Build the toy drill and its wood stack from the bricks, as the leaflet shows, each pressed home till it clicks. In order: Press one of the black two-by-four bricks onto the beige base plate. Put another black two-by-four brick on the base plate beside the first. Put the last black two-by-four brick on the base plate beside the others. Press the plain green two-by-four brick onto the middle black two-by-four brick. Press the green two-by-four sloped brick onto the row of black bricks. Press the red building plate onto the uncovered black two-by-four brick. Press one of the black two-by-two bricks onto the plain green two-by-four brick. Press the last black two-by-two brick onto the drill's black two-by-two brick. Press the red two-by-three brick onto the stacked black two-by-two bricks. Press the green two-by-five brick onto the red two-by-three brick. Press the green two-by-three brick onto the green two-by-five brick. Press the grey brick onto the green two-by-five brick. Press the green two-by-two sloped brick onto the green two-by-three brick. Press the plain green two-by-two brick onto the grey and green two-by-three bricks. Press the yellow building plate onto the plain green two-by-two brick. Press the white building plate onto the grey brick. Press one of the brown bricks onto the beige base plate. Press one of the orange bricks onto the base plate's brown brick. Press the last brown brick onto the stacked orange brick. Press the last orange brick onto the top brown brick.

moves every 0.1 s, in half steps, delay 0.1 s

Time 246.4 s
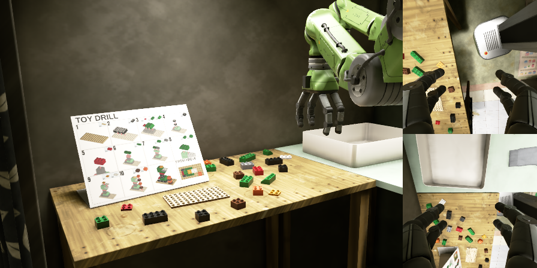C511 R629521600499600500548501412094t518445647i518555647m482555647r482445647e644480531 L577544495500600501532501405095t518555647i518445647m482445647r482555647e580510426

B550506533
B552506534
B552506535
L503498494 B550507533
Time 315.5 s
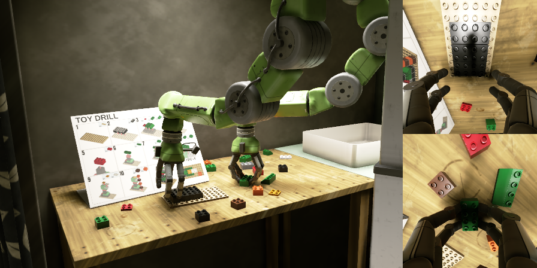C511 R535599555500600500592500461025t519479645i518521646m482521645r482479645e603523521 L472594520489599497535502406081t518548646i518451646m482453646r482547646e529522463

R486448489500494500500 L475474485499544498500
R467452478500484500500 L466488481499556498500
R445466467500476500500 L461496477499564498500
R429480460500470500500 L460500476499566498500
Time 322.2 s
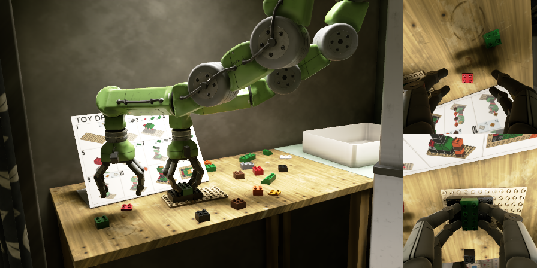C511 R483593525500600501593499537031t519477646i518523646m482523646r482477646e559512521 L440587503499600507400500492080t518548646i518451646m482452647r482548646e508511462

Rt500494501m500507501r500492501
Rt500497501r500496501
Rm500502501
hold
R503496500t500497500i500502501m500503500r500497500
R503486500t500491500i500508501m500509500r500492500
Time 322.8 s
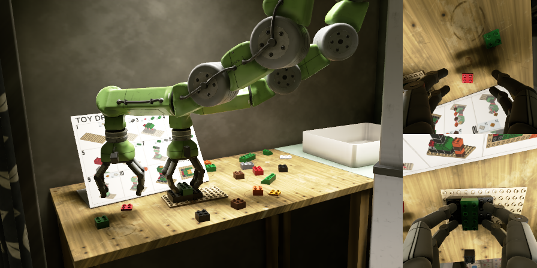C511 R483593525500600501593499537048t519469647i518532646m482531647r482468647e559512521 L440587503499600507400500492080t518548646i518451646m482452647r482548646e508511462

R507474502500498500500t500486500i500513500m500514500r500487500
R516458507500496500500t500489500r500489500
R530448515500492500500
R557460529503486500500
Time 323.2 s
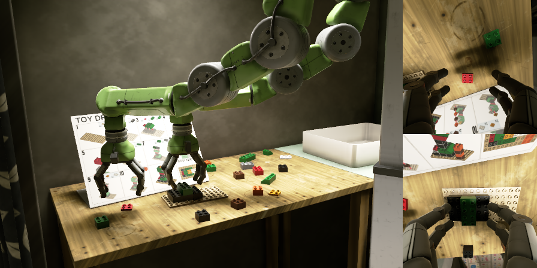C511 R484589526500600501593499537067t519458647i518541647m482541647r482459647e561512521 L440587503499600507400500492080t518548646i518451646m482452647r482548646e508511462

R580482541504478502500
R594498550504474502500
R600504553504474502500
R602508554504472502500
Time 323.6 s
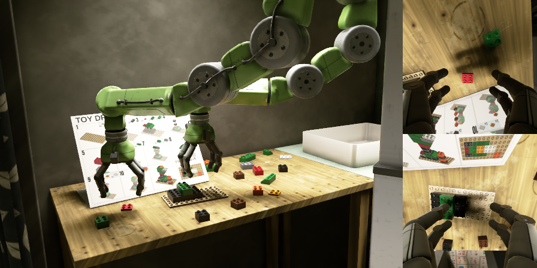C511 R499583534498600503586500551075t519454647i518545646m482545647r482455647e577516523 L440587503499600507400500492080t518548646i518451646m482452647r482548646e508511462

R601508555506472501500
R601508555506472501500
R601508555504472502500
R602508554504472502500
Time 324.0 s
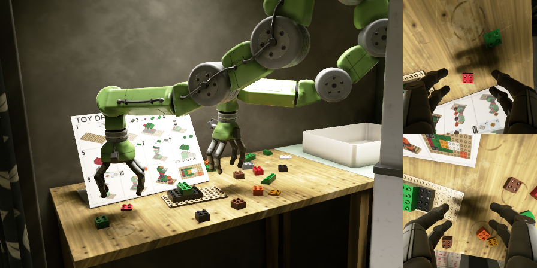C511 R520584545495600505574500567075t519454647i518545646m482545647r482455647e598519522 L440587503499600507400500492080t518548646i518451646m482452647r482548646e508511463

R598508552504474502500
R593508548504476502500
R582508544504478502500
R566512534503482500500
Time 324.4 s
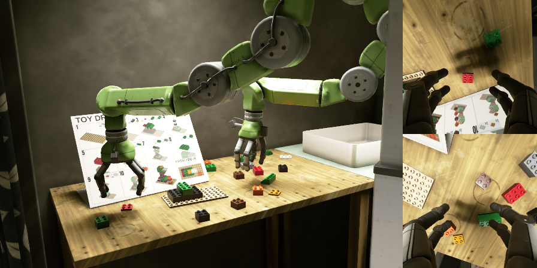C511 R541586557491599506560501580075t519454647i518545646m482545647r482455647e614519516 L440587503499600507400500492080t518548646i518451646m482452647r482548646e508511463

R550518524503486500500
R530518515
R513516507500496500500
R504510502
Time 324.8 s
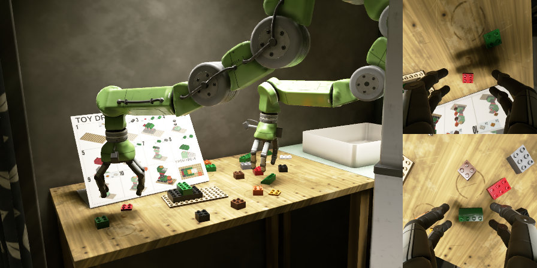C511 R551588562490599506551500586075t519454647i518545646m482545647r482455647e618518511 L440587503499600507400500492080t518548646i518451646m482452647r482548646e508511463

hold
hold
hold
hold
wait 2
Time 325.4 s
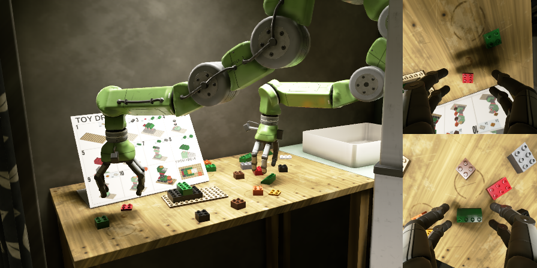C511 R552590563490599506550500587075t519454647i518545646m482545647r482455647e618518511 L440587503499600507400500492081t518548646i518451646m482452647r482548647e508511463

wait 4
Lt500501500i500499500m500498500r500502500
Lt500508502i500493502m500492502r500508502
Lt500517502i500484502m500483502r500517502
Lt500521500i500479500m500478500r500522500
Lt500515499i500482498m500482498r500518498
Lt500509498i500490498
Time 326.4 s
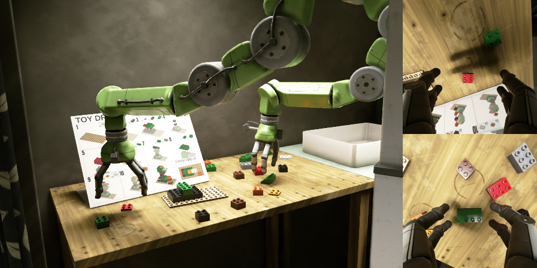C511 R552590563490599506550500587075t519454647i518545646m482545647r482455647e618518511 L440587503499600507400500492118t518567648i518433648m482432648r482568648e508511463

Lt500506499m500496499r500504499
hold
Lt500501500
R499504498 Lt500499500
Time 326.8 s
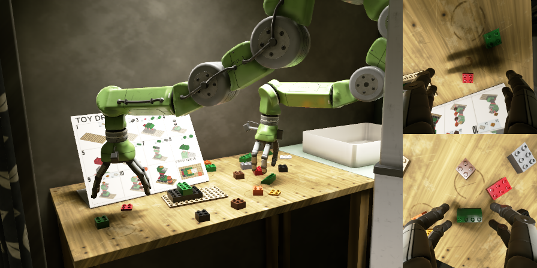C511 R552590563490599506550500587075t519454647i518545646m482545647r482455647e618518511 L440587503499600507400500492126t518575647i518427646m482426646r482574646e508511463

R499510498
R500518497501502502500
R502528499
R502532499
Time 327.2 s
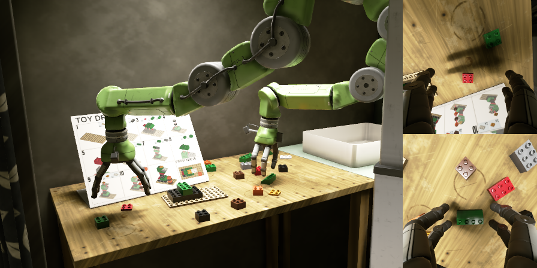C511 R551593562489599506551500586075t519454647i518545646m482545647r482455647e618519511 L440587503499600507400500492126t518574647i518427646m482426646r482574646e508511463

R502528499
R502520499
R500512500
R502506499
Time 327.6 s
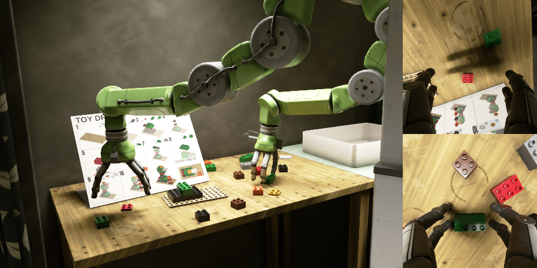C511 R551599563489599506551500586075t519454647i518545646m482545647r482455647e617521512 L440587503499600507400500492126t518574647i518427646m482426646r482574646e508511463

hold
hold
Rt500503500i500497500m500497500r500503500
Rt500508500i500491500m500492500r500508500
Rt500504500i500497500m500497500r500502500
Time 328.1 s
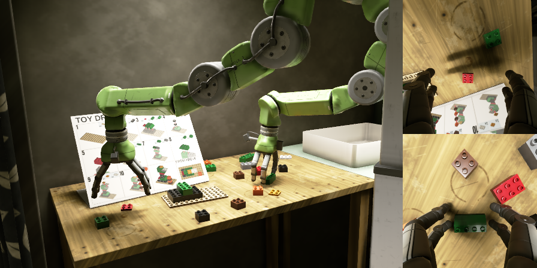C511 R551599562489599506551500586072t519456647i518544646m482544647r482456647e617521512 L440587503499600507400500492126t518574647i518427646m482426646r482574646e508511463

R502500499t500507499i500489499m500489499r500511499
Rt500502500i500498500m500498500r500502500
Rt500505500i500495500m500495500r500505500
Rt500504500i500494500m500492499r500508499
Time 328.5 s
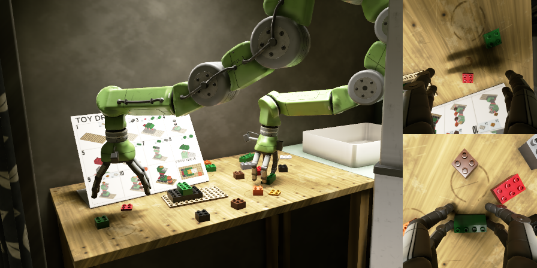C511 R551600562489599506551500586057t519463646i518536646m482539647r482461647e617521512 L440587503499600507400500492126t518574647i518427646m482426646r482574646e508511463

Rt500514497i500479496m500478495r500522495
Rt500522494i500468490m500465490r500535490
Rt500517495i500475492m500467491r500533491
R502498499t500490503i500516504m500496501r500504501
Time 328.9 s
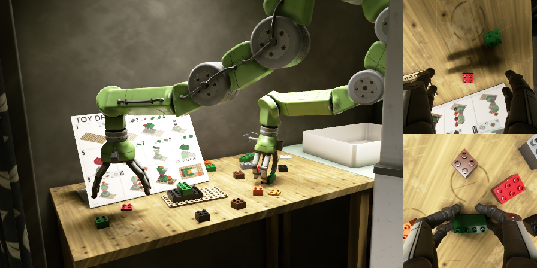C511 R551600562489599506551500586015t519481643i518512640m482537646r482463646e617521512 L440587503499600507400500492126t518574647i518427646m482426646r482574646e508511463

R502488499m500495501
R500474497500502500500r500505500
R492456493500512500500m500493500r500507500
R480444488500524500500m500492499r500508499
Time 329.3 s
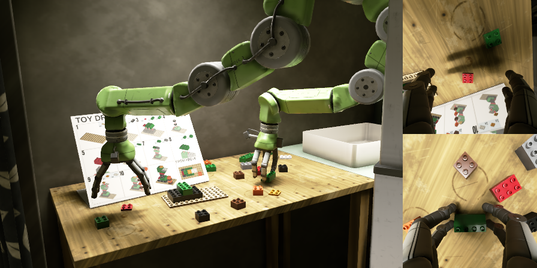C511 R551596562489599506552500585048t519467647i518532646m482538647r482462647e618520511 L440587503499600507400500492126t518574647i518427646m482426646r482574646e508511463

R464454478500542500500m500491499r500509499
R451472471500558500500m500490499r500510499
R444486466500566500500m500489498r500511498
R441492465500568500500
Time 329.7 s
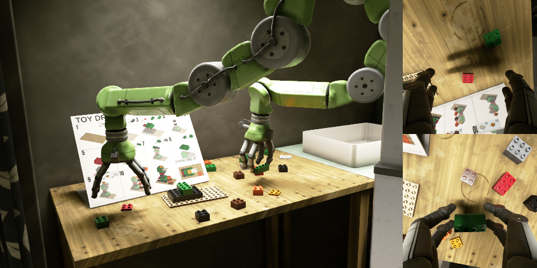C511 R544588558492599510574500567051t519467647i518533647m482538647r482462647e616520514 L440587503499600507400500492126t518574647i518427646m482426646r482574646e508511463

R441494465498570501500m500488498r500512498
R443494464498570501500m500487498r500513498
R443492464498570501500
R441492465498570501500m500486497r500514497
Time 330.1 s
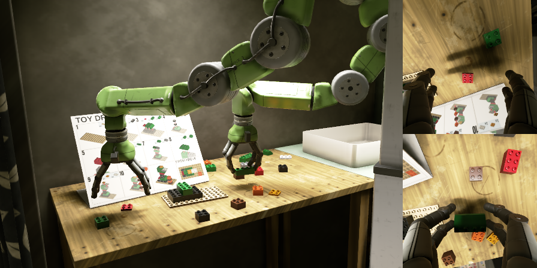C511 R530587550498599513599500516051t519467647i518533647m482537647r482462647e607521519 L440587503499600507400500492126t518574647i518427646m482426646r482574646e508511463

R441494465500570500500m500485497r500515497
R440494464501572502500r500516497
R441492465500572503500m500484497
R442492467498570501500m500483497r500517497
